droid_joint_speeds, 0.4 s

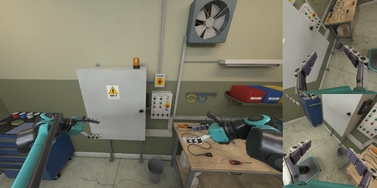R joints 34 -10 84 51 86 101, 455 -226 1413, 49 61 -63, 71 -69 -11, 116. L joints 36 3 94 52 84 72, 529 295 1365, 55 -57 -61, -83 -47 -31, 92. Torso joints 245. Camera 66 4 1791, 93 4 -37, 4 -100 0

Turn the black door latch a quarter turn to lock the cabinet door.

[0.00, 0.00, 0.00, 0.00, 0.00, 0.00, 0.00, -0.32, -0.09, 0.40, 0.24, -0.63, -0.47, 0.31, 0.000]
